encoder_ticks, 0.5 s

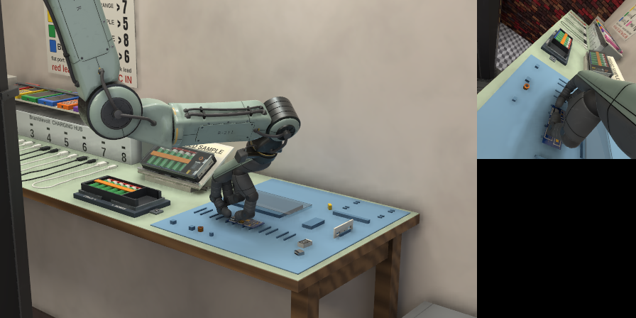R joints -38 8 79 32 -99 -109, 318 312 8, 5 -2 -100, -85 52 -5, 5, tips 22 39 129, 24 73 131, 8 54 76, -13 52 68. Torso joints 800. Camera 739 -1201 596, -25 93 -28, 96 26 0
1612,2143,2951,2414,921,813,5,22,39,129,24,73,131,8,54,76,-13,52,68,800

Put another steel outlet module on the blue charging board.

1736,2082,3087,2451,966,1023,4,22,40,129,23,73,131,8,52,88,-13,49,78,800
